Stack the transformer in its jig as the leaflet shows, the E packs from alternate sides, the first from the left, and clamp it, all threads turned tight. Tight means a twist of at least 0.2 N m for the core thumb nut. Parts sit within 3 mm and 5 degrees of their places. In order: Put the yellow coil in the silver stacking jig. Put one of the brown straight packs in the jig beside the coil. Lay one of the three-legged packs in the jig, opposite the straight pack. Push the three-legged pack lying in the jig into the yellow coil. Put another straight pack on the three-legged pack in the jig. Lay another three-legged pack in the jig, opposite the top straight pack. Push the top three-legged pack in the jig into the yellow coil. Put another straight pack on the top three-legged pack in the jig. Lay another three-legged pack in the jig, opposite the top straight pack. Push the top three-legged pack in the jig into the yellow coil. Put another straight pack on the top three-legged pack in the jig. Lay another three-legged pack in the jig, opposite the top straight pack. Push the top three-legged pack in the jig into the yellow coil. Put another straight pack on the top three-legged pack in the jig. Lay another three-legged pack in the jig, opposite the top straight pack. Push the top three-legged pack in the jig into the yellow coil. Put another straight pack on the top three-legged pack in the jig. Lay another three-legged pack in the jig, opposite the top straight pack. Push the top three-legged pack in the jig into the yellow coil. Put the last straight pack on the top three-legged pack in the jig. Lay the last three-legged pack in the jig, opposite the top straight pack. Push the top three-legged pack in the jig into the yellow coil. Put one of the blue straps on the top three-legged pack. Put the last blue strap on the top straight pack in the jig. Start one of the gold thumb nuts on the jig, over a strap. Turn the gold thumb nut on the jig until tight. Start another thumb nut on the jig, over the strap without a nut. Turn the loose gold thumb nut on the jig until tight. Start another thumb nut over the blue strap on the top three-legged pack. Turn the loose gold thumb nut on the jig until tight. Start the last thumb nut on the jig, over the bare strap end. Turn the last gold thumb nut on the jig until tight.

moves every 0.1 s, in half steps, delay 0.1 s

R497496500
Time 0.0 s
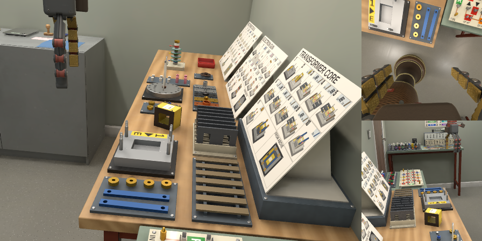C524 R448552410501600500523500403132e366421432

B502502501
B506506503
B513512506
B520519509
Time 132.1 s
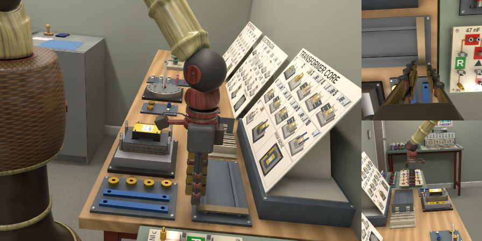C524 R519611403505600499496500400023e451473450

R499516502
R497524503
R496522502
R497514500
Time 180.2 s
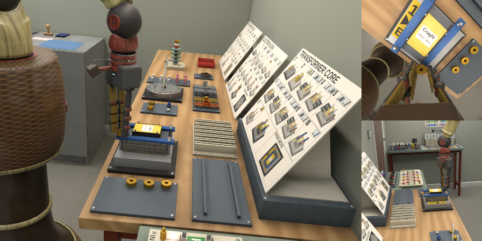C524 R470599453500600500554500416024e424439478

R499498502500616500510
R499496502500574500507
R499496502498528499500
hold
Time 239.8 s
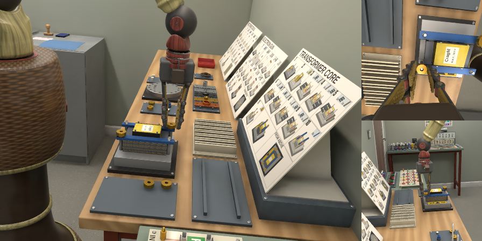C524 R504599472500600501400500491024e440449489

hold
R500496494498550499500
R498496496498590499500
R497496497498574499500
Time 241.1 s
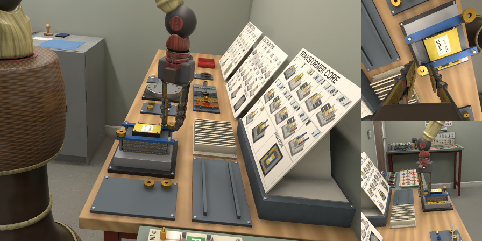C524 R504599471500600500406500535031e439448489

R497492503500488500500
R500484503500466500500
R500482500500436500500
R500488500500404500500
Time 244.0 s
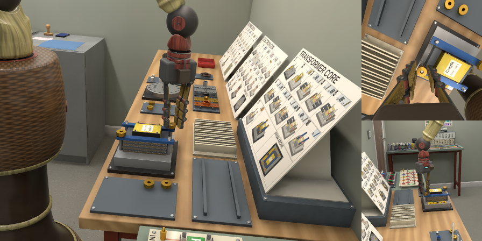C524 R504599470500600499410500456025e440449489

hold
R495498506503550500500
R495498506503592500500
R495498509502576501500
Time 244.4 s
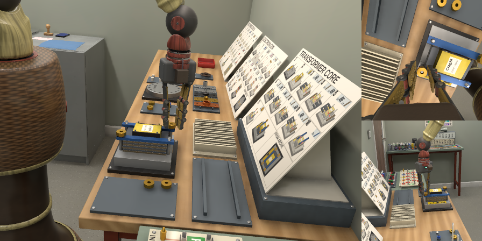C524 R504599469500600499403500477026e439449489

hold
R498498517503508500500
hold
hold
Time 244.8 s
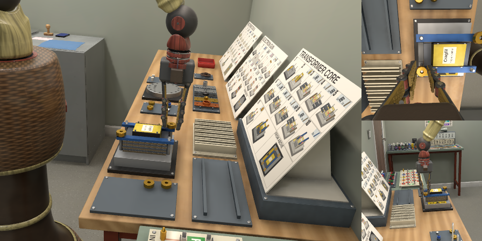C524 R504599470499600499400499501025e440449489

R498496506501548498500
R498496506501588498500
R499496504501572498500
hold
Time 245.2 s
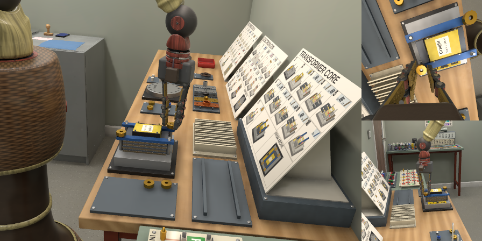C524 R503599472499600500407499537025e440449489

hold
hold
R500496497498502499510
R500496497498502499509
hold
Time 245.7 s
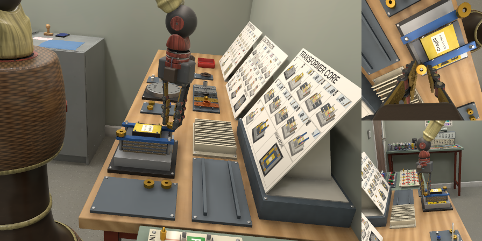C524 R504599472499600500409499542024e439449489

hold
hold
hold
hold
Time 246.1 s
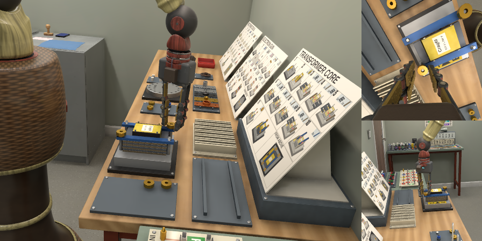C524 R504599471500600500409500542033e439449489

hold
hold
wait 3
R495476493500484500504
R493460486500464500500
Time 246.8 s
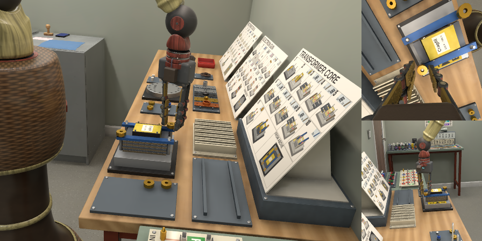C524 R504599471500600500409500542033e439449489

R491462471501434498500
R487482460502410501500
R487496454502398501500
R489500454500396500500
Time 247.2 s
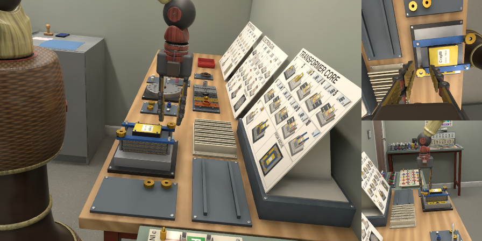C524 R502593465500600500400500501037e436445487

R488500456500396500500
R487498454500396500500
R487500454500394500500
R487500454500394500500
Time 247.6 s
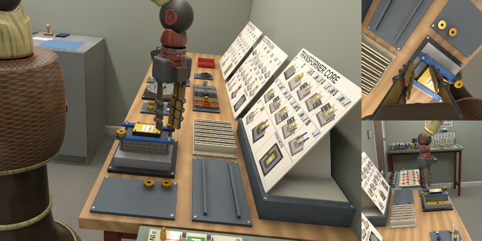C524 R500594456500600500426500432037e435446482

R488504456500394500500
R488504456500396500500
R488506456500396500500
R488506456501396498500
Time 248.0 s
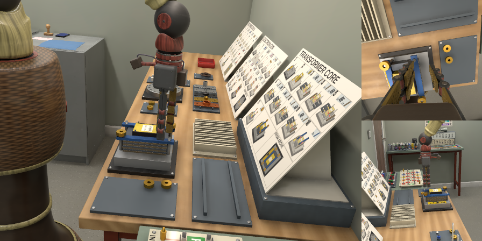C524 R498595446500600500493500400037e435448477

R487510454501394498500
R488512456498394499500
R488514458498396499500
R489516461500396500500
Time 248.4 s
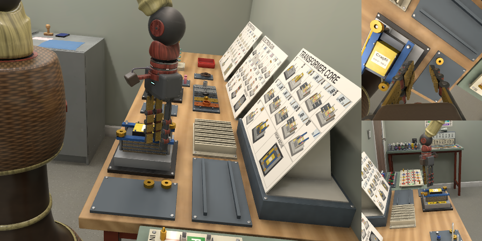C524 R495598436500600500563500423037e435450471

R487520460500396500500
R489524464500394500500
R490528468500394500500
R491534474501396498500
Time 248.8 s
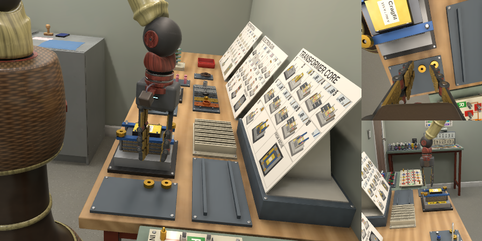C524 R494603428500600500599500487037e436454465

R493538481500396497500
R492538488500402497500
R497522495498436499500
hold
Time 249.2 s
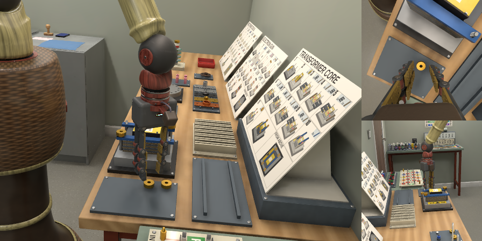C524 R492611423500600500582500557037e438460461

R499496502
R496496502500500500500
hold
hold
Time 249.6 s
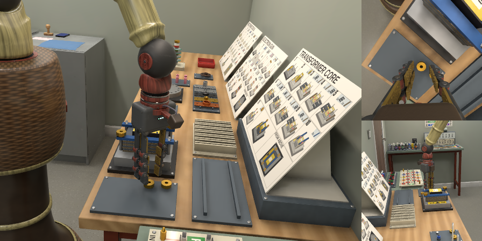C524 R492612423500600500575500566037e438461461

R499508502
R499518502
R497522500
R497516500
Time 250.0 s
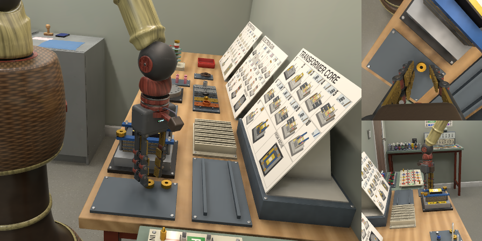C524 R492614423500600500575500566037e439463460

hold
hold
hold
R497496500500500500478
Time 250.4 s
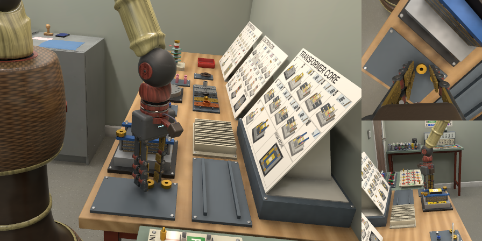C524 R492617423500600500575500566037e440464459

hold
hold
hold
hold
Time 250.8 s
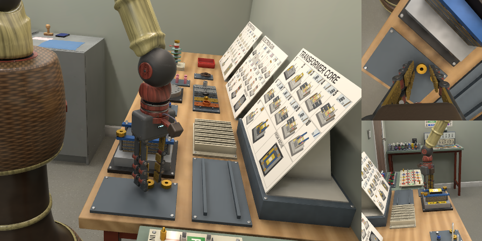C524 R492617423500600500575500566037e440464459

hold
hold
hold
hold
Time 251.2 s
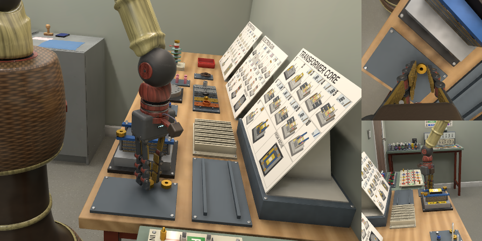C524 R492617423500600500575500566024e440464459

hold
R494466510500496500500
R489434522500494500500
R479416546498490499500
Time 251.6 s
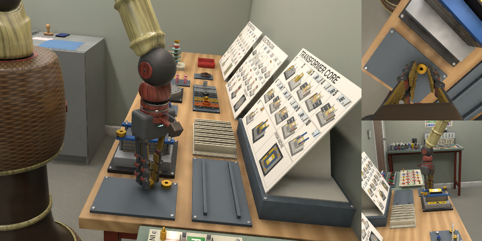C524 R492615423499600500575500567024e439463460

R467424566500486500500
R462434578502484501500
R462440581502484501500
R462446584502484501500
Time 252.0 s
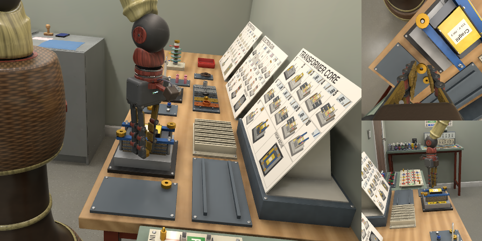C524 R487600436501600499568500573024e431449471

R460452587502484501500
R457458590502484501500
R455466593502484501500
R456480594502484501500
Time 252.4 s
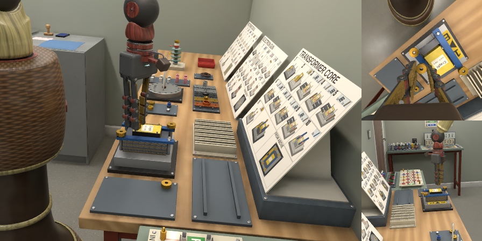C524 R479590454500600499560501580024e422438483

R459498588502484501500
R470522566503486500500
R482538540503490500500
R490530518
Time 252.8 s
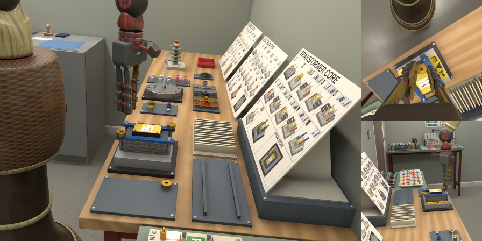C524 R472590471500600499550501586024e417434491

R496512505502498501500
hold
hold
R496500502
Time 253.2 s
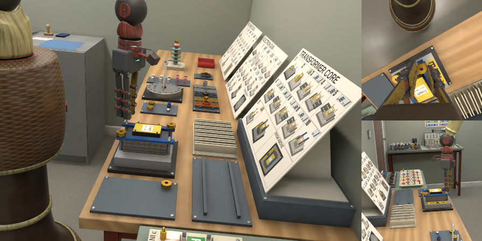C524 R471594473500600500548500588024e419436491

R497506500
R497512500
R500512500
R497508500
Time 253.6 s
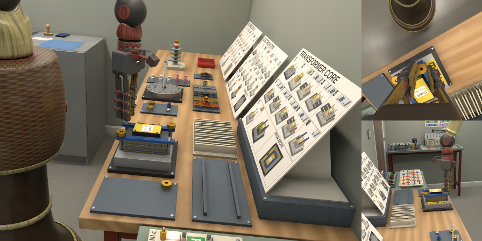C524 R471596473500600500548500587024e420437491

hold
hold
R497496500500548500500
R497496500498594499500
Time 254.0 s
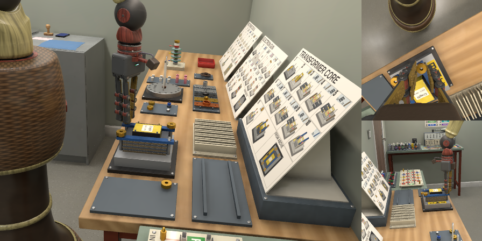C524 R471597473500600500548500587024e421438490

R497496500498616499500
R497496503500616500500
R497496503500618500500
R497496503500618500500
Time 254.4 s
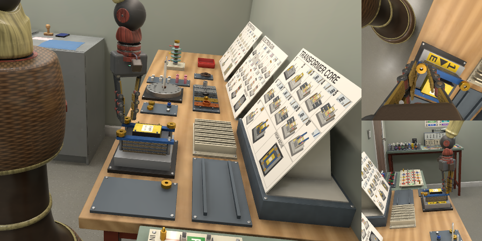C524 R471597473500600500595500532024e421438490

R497496503500618500500
R497496503500618500500
R497496503500618500500
R497496503500618500500
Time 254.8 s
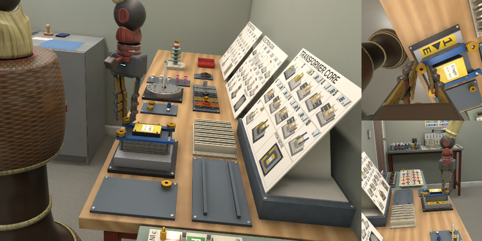C524 R471597473500600500586500450024e421438490

R497496503500618500500
R499496504500618500500
R499496504500618500500
R499496504498618499500
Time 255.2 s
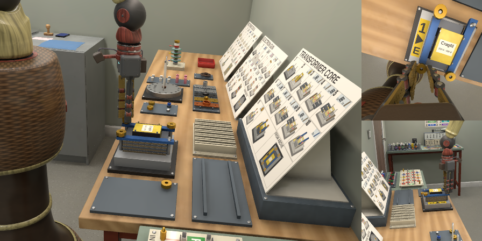C524 R471597473500600500520500402024e421438490

R500496503498618499500
R500496503498618499500
R500496503501618498500
R500496503500618497500
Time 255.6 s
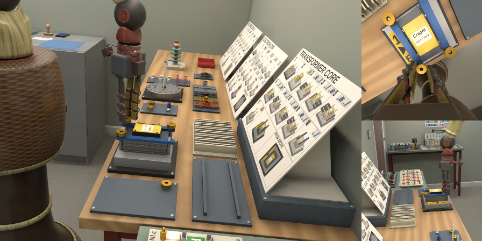C524 R471598473500600499439499421024e421438490

R500496503498618499500
R500496503498618499500
R500496503501618498500
R502496501501618498500
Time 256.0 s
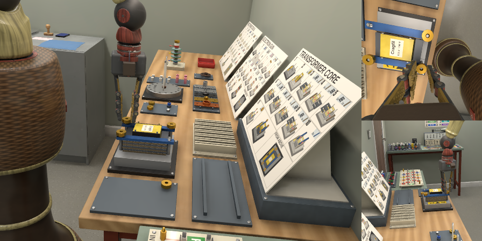C524 R471598473500600499400500493024e421438491

R502496501498618499500
R500496500498618499500
R500496500498618499500
R500496500498618499500
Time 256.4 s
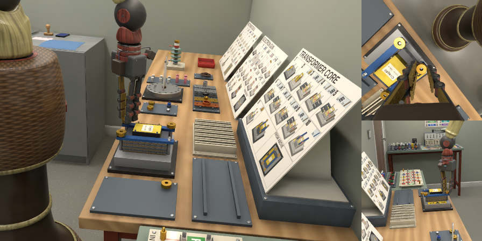C524 R471598473500600500429500570024e421438490

R500496500498618499500
R499496502498610499510
R499496502498570499508
R499496502498528499500
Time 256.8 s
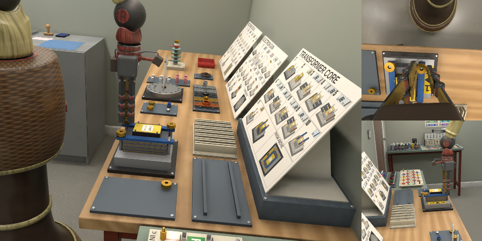C524 R471598473500600500504500600024e421438490

hold
hold
hold
R497496500500496500500
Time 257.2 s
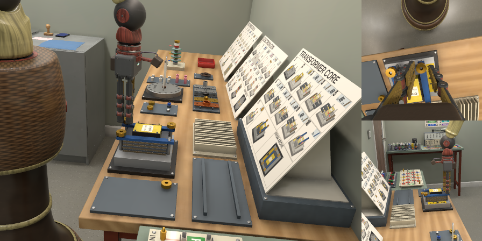C524 R471597473501600500516500599032e421438490

R497492500500476500500
R497488500500452500500
R497488500500420500500
R497492500500396500500
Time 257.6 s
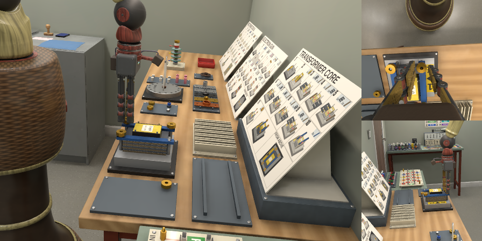C524 R471597473500600500499500600032e420437491

R497496500502382501500
R497498500502380501500
R499498502500380500500
R499496502501382498500
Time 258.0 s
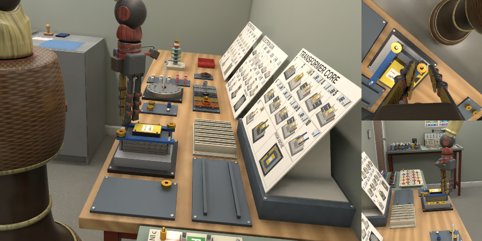C524 R471596473500600500428500569032e420437490

R496496502501380498500
R496496502500380500500
R497496500500380500500
R497496500502382501500
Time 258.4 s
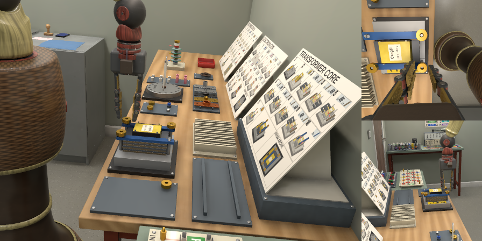C524 R471596473500600500400500491032e420437491

R497500500502382501500
R497502500500380500500
R499500502501380498500
R496498502501380498500
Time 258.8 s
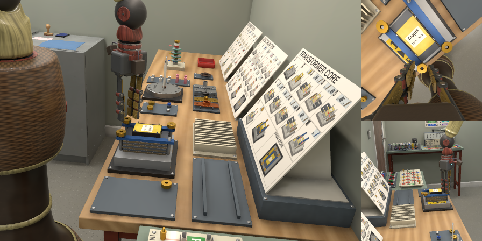C524 R471597473500600500442500419032e421437491

R497496500500380500500
R497496500500380500500
R499496502500382500500
R497498500500382500500
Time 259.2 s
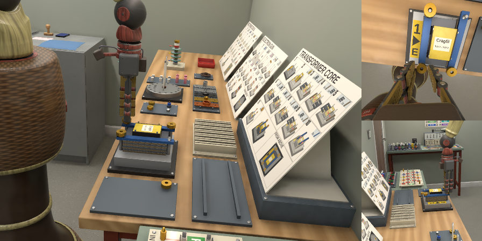C524 R471596473500600500524500403032e421437491

R497498500500380500500
R497496500502380501500
R497496503502380501500
R499496502501382498500
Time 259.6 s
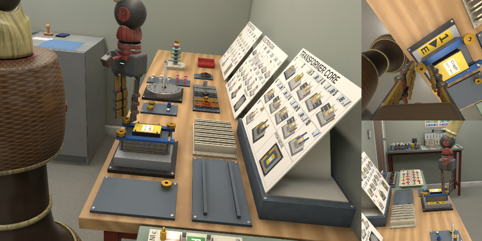C524 R471597473500600500589500455032e421437490

R497498500501382498500
R497496500501380498500
R496498502500380500500
R499500502500386500500
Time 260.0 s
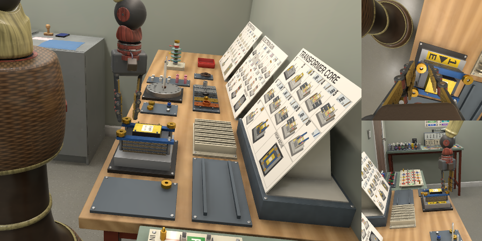C524 R471597473500600500593500538032e421437490

R499506502500412500500
R497510500500444500500
R496506502500474500500
R497500500
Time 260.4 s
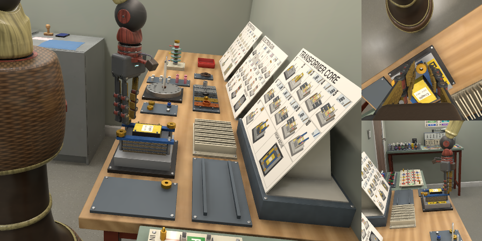C524 R471598473500600500552501586032e422438490

hold
hold
R499496502500500500483
hold
hold
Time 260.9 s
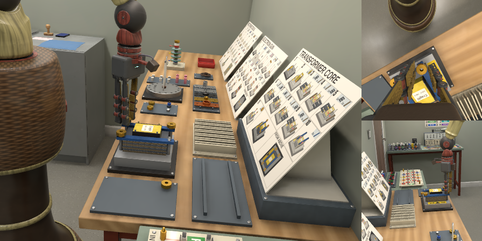C524 R471599473500600500549500587032e422439490

hold
hold
hold
R497496503501508498500
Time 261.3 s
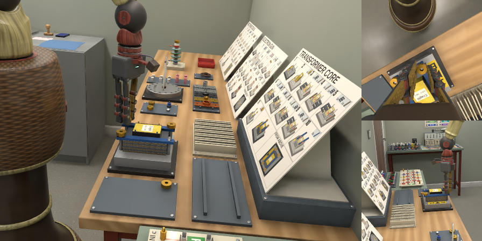C524 R471599473499600500549501587024e422439490

R497496503501546498500
R497496503498588499500
R497498503498612499500
R497498503500616500500
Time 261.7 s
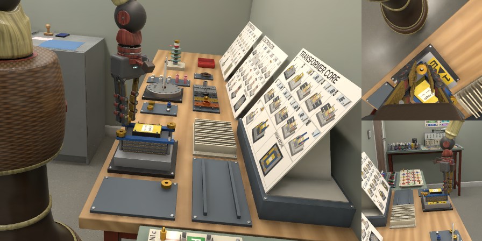C524 R471599473500600500573500568024e422439490

R499498502500616500500
R499498502500616500500
R500498503500618500500
R500498503498618499500
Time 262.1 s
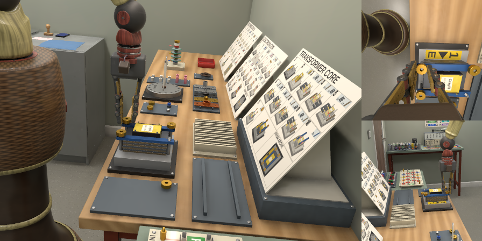C524 R471599473500600500600500493024e422439490

R500498503498618499500
R500498503498616499500
R500498503501616498500
R500498503500616497500
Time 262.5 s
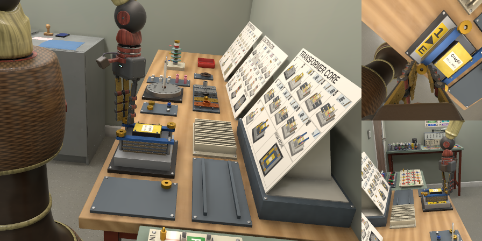C524 R471599473499600500562500421024e422439490

R500498503498618499500
R500498503498618499500
R502498501498616499500
R502498501498616499500
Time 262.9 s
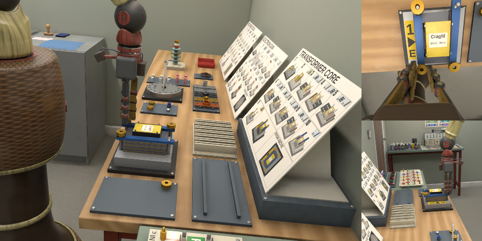C524 R471599473499600500484500401024e422439490

R500498500498618499500
R500498500498610499510
R500496500498572499508
hold
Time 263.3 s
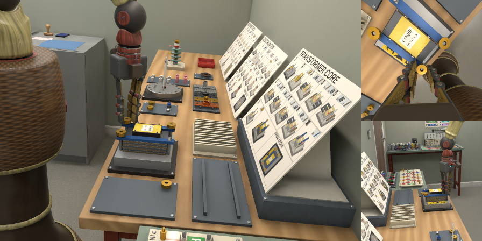C524 R471599473499600500417500444024e422439490

hold
hold
R496498502
R496496502500496500500
